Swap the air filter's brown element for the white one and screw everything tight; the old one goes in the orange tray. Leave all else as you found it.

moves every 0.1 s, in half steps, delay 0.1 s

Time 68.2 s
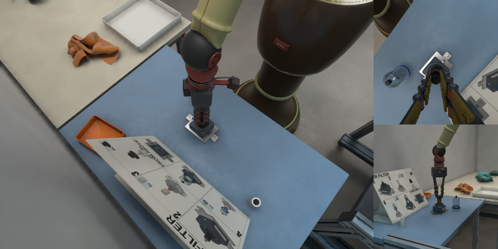C565 R502650331500600501508501400020e549497375

R499498502498388501500
R501498502500390500500
R501496502500390500500
R501496502498390501500
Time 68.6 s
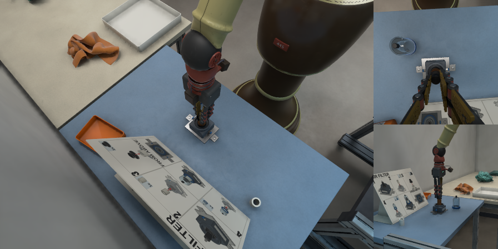C565 R502650331500600500578500437020e549497375

R501496504498390501500
R499496504500388500500
R499498504500388500500
R501498504500390500500
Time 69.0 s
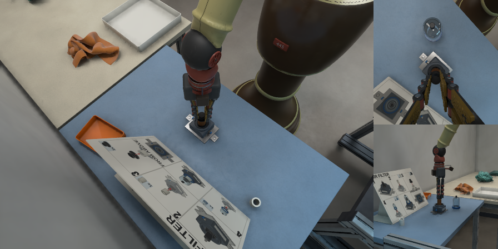C565 R502650331500600500599500513020e549497375

R501496504500390500500
R501496504500390500500
R501496504500390500500
R501494504500388500500
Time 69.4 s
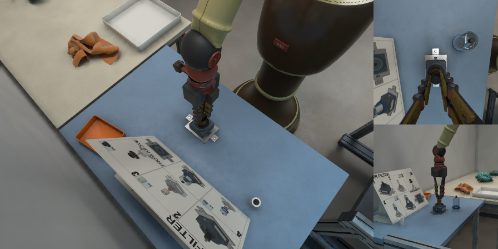C565 R502650331500600500560500580020e549497375

R499494504500388500500
R499492504500390500500
R501492502500398500500
R501494502500434500500
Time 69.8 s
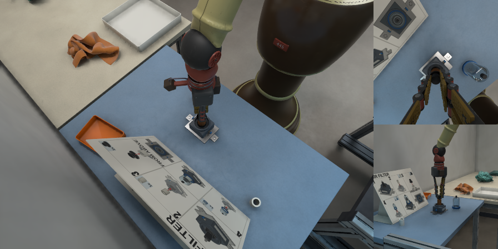C565 R502649331500600500484500599020e549497375

hold
R499498502498496501500
hold
hold
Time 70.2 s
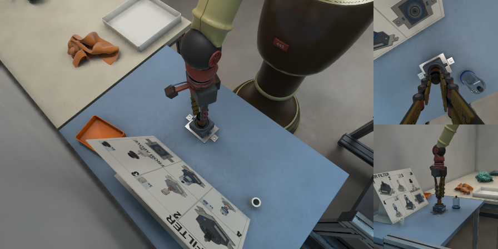C565 R502649331500600500465500593020e549496375

R501478504500506500500
R503462503500512500500
R511458509500520500500
R527472521502526499500
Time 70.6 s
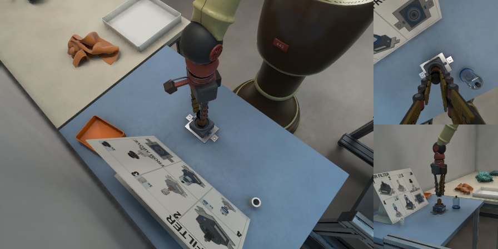C565 R502644331499600500470500595020e551494376

R547488534500532500500
R562502542500536500500
R567512545499538498500
R562518542501538498500
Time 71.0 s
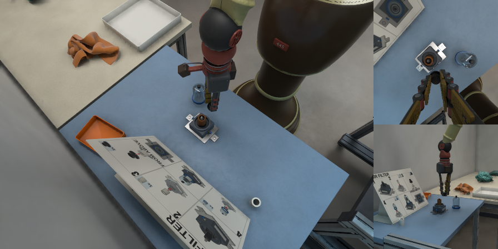C565 R513643338499600500494500600020e556488380

R548528536501536498500
R535538527502536499500
R524546518500538500500
R516552512500538500500
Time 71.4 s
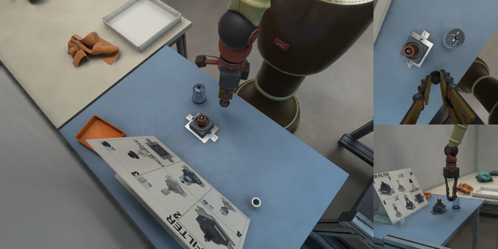C565 R522650344500600501521499598020e558488380

R506556507500536500500
R502560506500534500500
R499552502498528501500
R501536502498522501500
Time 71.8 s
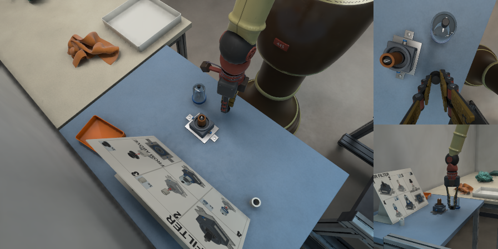C565 R523663345501600501545499589020e554497375

R501516502
hold
hold
R501506504
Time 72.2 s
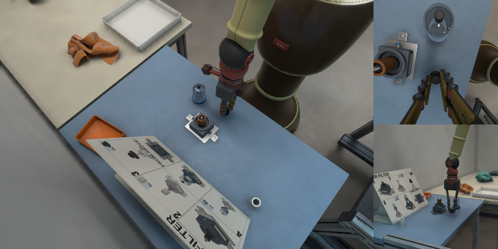C565 R523667344500600500552500586020e552501374

R499518502500502500500
R499522502
R499518502
R501510504
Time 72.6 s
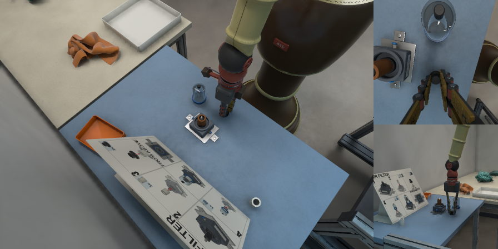C565 R523671345501600501552499585020e551504372

hold
hold
R501496502
hold
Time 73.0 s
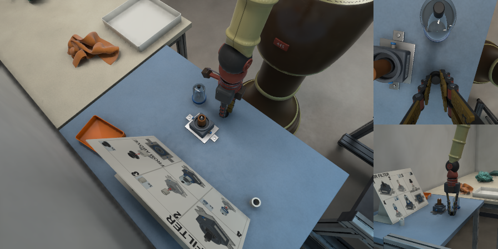C565 R523671345500600500552500585020e551505372

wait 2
R501498502500500500526
R501500502
hold
R501500502498500501500
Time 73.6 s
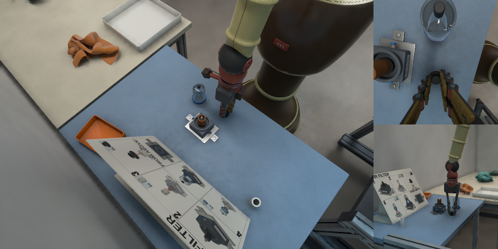C565 R523671345500600501552499585020e551505372

hold
R501498504
R501484502498508501500
R501472502496520499500
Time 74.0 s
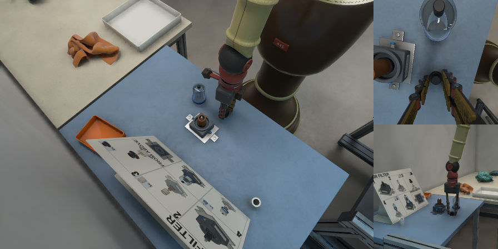C565 R523672345500600500552500585034e551505372

R499460502494530500500
R501454504491534498500
R501450502489536499500
R499452502491536498500
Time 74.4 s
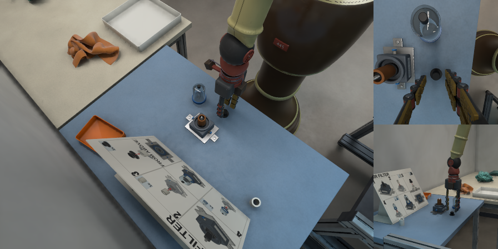C565 R524665345500600496567503574046e553499376

R498452501491536498500
R498454501491538498500
R496456499491538498500
R493460498491536498500
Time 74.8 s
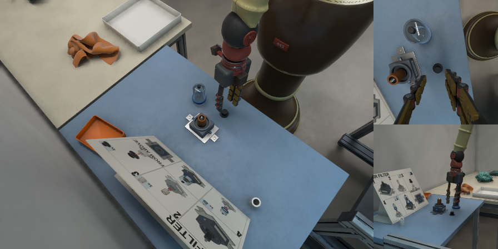C565 R523655344498599489585508552046e557491382

R488464495491536498500
R486468494491536498500
R483474492491538498500
R480476489491538498500
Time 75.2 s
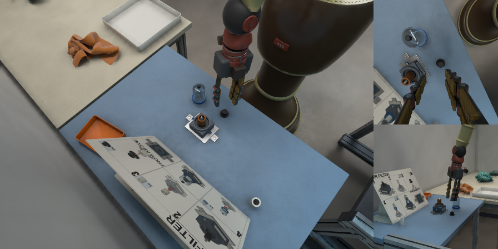C565 R521648343495599483596509527046e559486386

R480482489491536498500
R478486488491536498500
R475490486491536498500
R473490485492538500500
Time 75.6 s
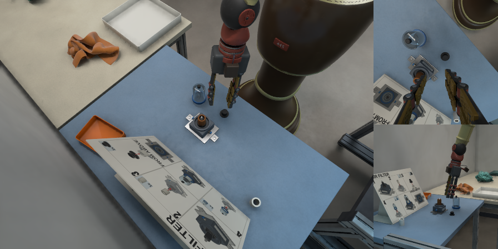C565 R517645340491597479600509500046e560484387

R470492484492538500500
R470494482489536499500
R470496484489536499500
R470496484489538499500
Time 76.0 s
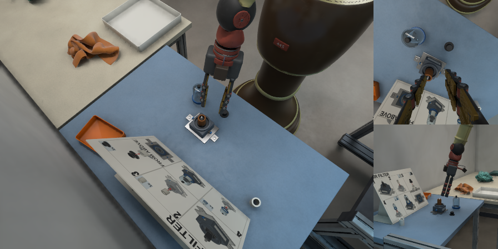C565 R510644336485596476596508472046e558485386

R473498485492538500500
R475502486492536500500
R483514490492536500500
R488524495489536499500
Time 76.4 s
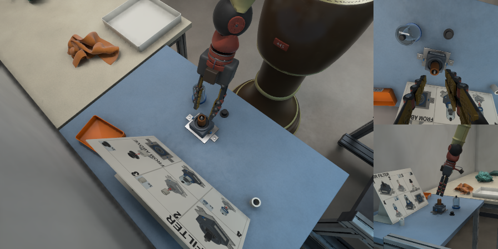C565 R504644333479595475585505447046e556486383

R494532502491532498500
R497536503494526500500
R501542502496516501500
R501542502
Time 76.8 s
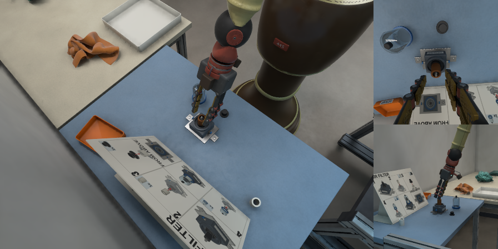C565 R502651332474593475570500428046e556493382

R501526504
hold
hold
hold
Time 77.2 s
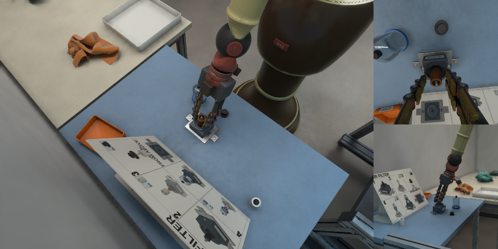C565 R502657332473593475568501427046e557499382

R501498502500500500460
R500498500500500500460
R500498500500500500460
hold
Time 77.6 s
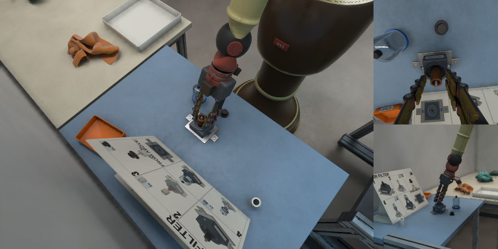C565 R502657331473593475568501427046e556499381

R501498504500500500460
hold
hold
hold
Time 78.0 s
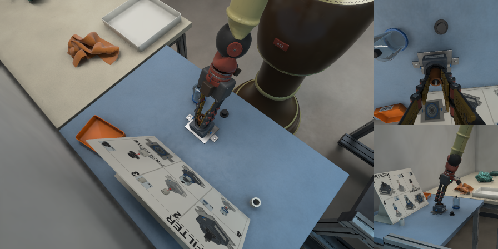C565 R502657331473593476568501427026e556499381

hold
R501494504
R501474504
R501450504
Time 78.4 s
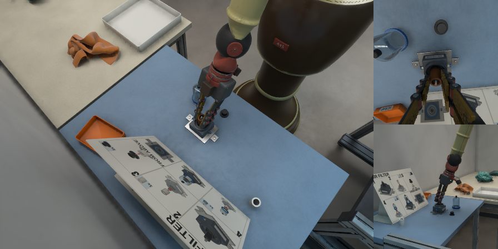C565 R502657331473593476568501427026e556499381

R499426504
R495418506499500498500
R478436502
R461462501499502498500
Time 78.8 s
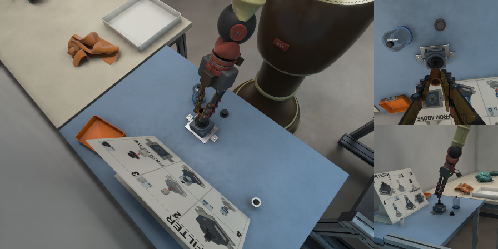C565 R502644331472593475568500427026e557486382

R454482499500504500500
R460490499
R473496502500502500500
R478496502500502500500
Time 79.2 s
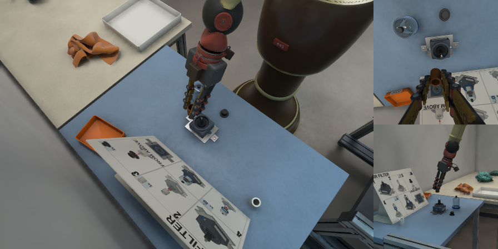C565 R493638330473593476567500426026e550481380

R478498504501502502500
R478502504501504502500
R478502502
R478502502500502500500
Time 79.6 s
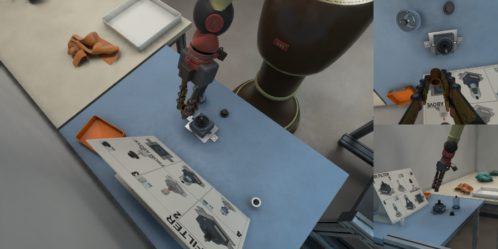C565 R488638330472593476565500424026e547481379

R476500503500502500500
R468500503500504500500
R435500498500506500500
R405504495502508499500
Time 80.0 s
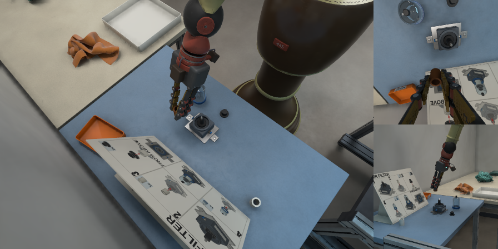C565 R482639330472593476564499423026e544483379

R386506494502510501500
R384504494501510502500
R388502493499510502500
R388500493499508502500
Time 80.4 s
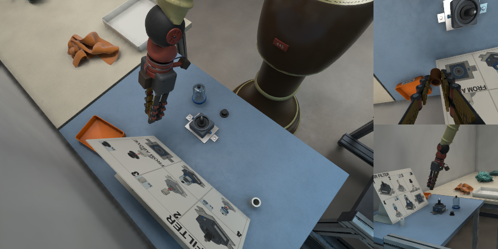C565 R460641328471593478559500420026e534492380

R387500491499508502500
R386500489499510502500
R388502489499510502500
R391504490499510502500
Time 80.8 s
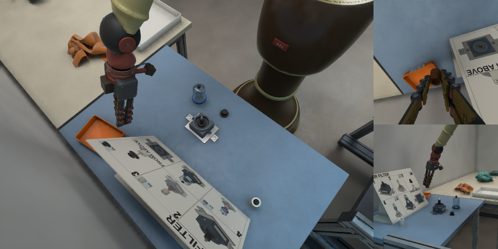C565 R436642326470593480554500416026e524505380

R395512491499508502500
R406524492499508502500
R431542493499506502500
R457556494
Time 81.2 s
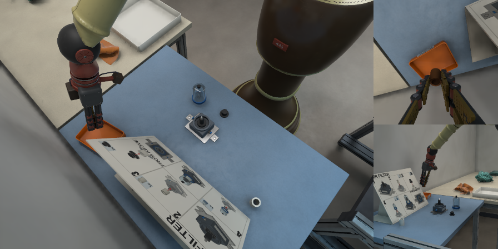C565 R413645325469593483548500412026e515525380

R480560495
R495550497
R502526499
hold
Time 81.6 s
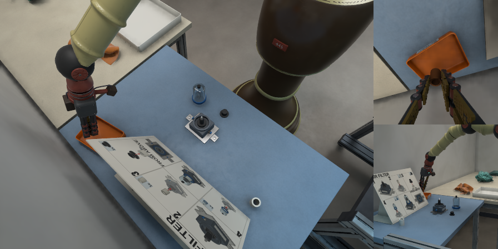C565 R406658324468593483547500412026e511541379

hold
hold
hold
R504498499
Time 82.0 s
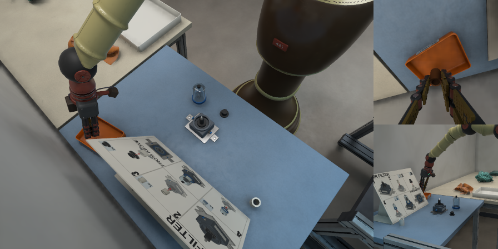C565 R406658324468593482547500412026e511541379

R506496498
R508496498
hold
hold
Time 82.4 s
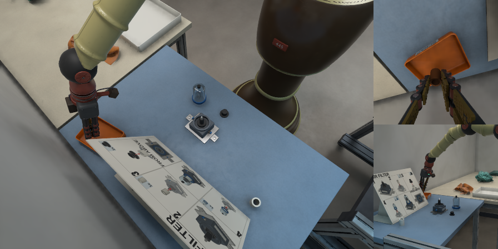C565 R407659324468593482547500412026e511542379

hold
R511514501
R515534500
R513546500
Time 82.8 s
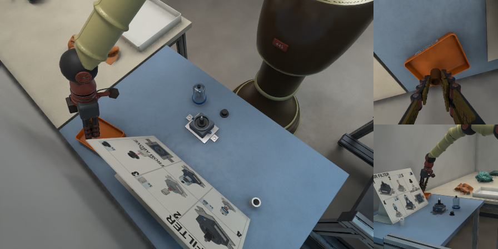C565 R407660324468593482547500412026e511542379

R506540500
R504522501
hold
hold
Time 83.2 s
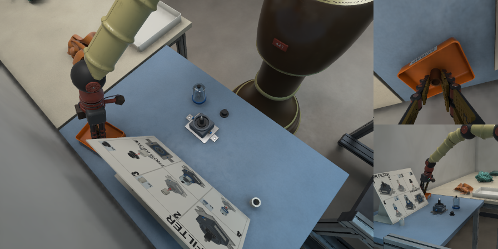C565 R408668323467593482547500412026e511548378

R504500501500502500520
hold
hold
hold
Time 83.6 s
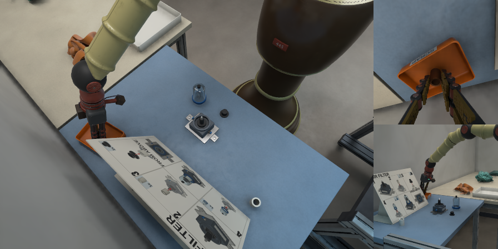C565 R408668324467593482546500411026e511548378

R502494501500498500500
R502486501
R502464501
R504438501
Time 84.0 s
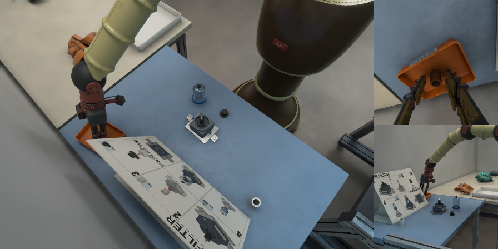C565 R408669324468593482547500412046e510548378

R509412504
R521402506
R544412514502496499500
R571436523502490499500
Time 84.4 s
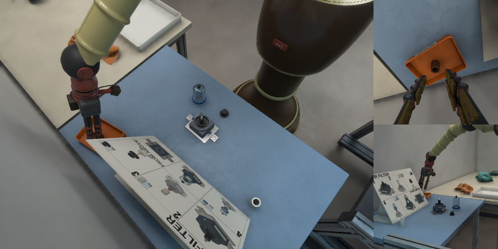C565 R410653324467593482547500412046e513533379

R594464531501486498500
R605480532501486498500
R612488528501486498500
R614490519501484498500
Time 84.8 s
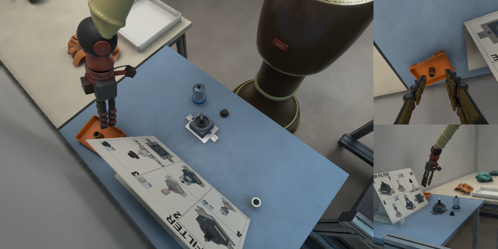C565 R427644330469593480554500416046e520511382

R614492506501484498500
R614494492501486498508
R613496473501484498500
R610496462501482498500
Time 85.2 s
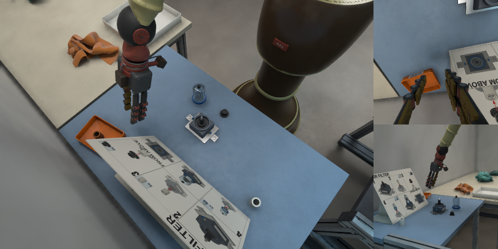C565 R450642331471593477563500422046e529497382

R604496451501482498500
R601498446501484498500
R597498438501484498500
R594500437501486498500
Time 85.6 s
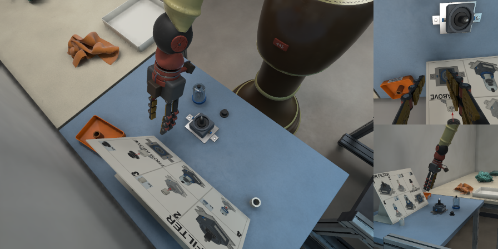C565 R472642321474593475572501431054e538491376

R591500432499486498500
R591500432499486498500
R591500432499486498500
R589498432499486498500
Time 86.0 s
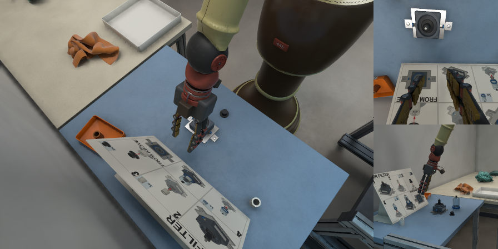C565 R491643306478594473579501438054e548490367

R589498432499486498500
R589498432499486498500
R589498434499486498500
R589498432500486500500
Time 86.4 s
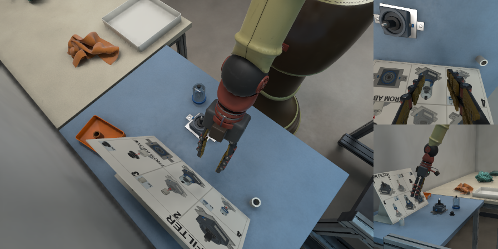C565 R510643291481594471584501446054e557491359

R591498432500484500500
R589500432499484498500
R584508438499486498500
R575518445499486498500
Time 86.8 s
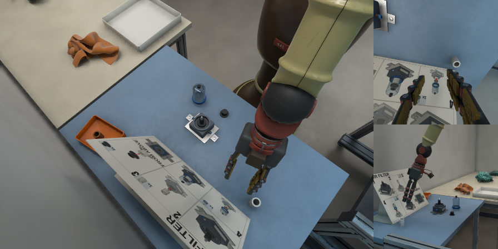C565 R528644276485594470590501456054e568493351

R559536460499490498500
R538548472
R521554486
R509548495498498501500
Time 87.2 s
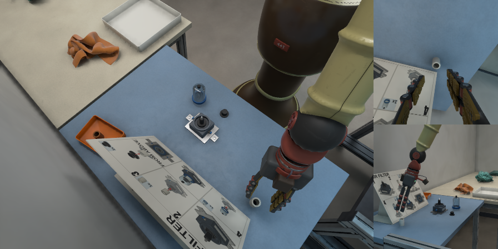C565 R541652266487594470592500462054e573500343

R502528501
hold
hold
hold
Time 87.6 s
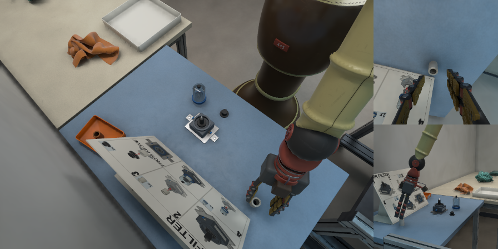C565 R542659265487594469593500463054e573505340

hold
hold
hold
R497496505
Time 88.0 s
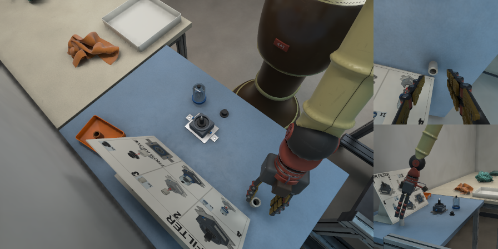C565 R542659265487594469593500463054e573505340

hold
hold
hold
R495518504500502500500
